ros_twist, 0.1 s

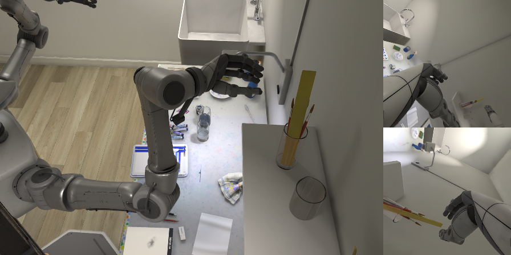R 581 -587 312, 66 -71 -22, 72 69 -5, 34, tips 14 25 134, 25 76 135, 7 76 135, -12 76 131. L 483 107 277, 4 -100 2, -94 -3 34, 104, tips 9 10 133, 25 -112 135, 7 -113 135, -11 -113 131. Camera 53 -975 894, 42 50 -76, 76 -65 -1

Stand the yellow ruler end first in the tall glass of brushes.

finished: true
